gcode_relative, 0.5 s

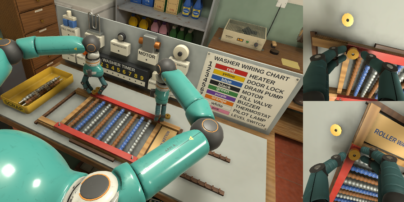R 573 -190 69, 0 0 -100, -90 -44 0, 32, tips 0 -25 145, 12 24 147, -12 24 147. L 572 134 70, 1 0 -100, 18 -98 0, 32, tips 0 25 145, 12 -23 147, -12 -24 146. Base. Camera -93 -379 710, 73 25 -64, 41 -91 11

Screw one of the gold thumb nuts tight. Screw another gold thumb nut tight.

T1 G91 G1 X-0.8 Y0.6 Z-0.2 A0.3 B-0.1 C63.6 S32.6
T2 G91 G1 X0.3 Y1.2 Z0.0 A-0.6 B0.4 C63.5 S32.0
